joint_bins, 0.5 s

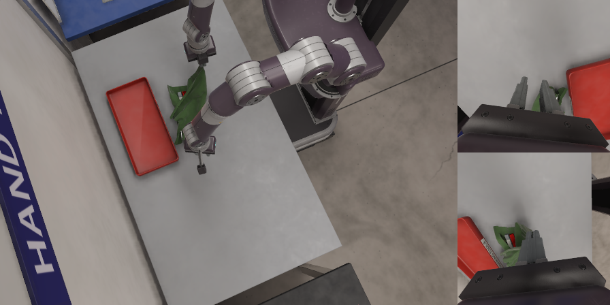R joints -18 27 34 104 0 15 -66, 381 -86 132, 0 0 -100, -100 10 0, 2. L joints 1 47 27 79 0 28 -118, 492 199 88, -1 0 -100, 89 -45 -1, 28. Torso joints 795. Base. Camera 514 528 1462, -7 -21 -98, -93 38 -1

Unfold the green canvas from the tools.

128 128 128 128 128 128 128 0 99 145 117 105 128 145 90 85 128 128 128 128
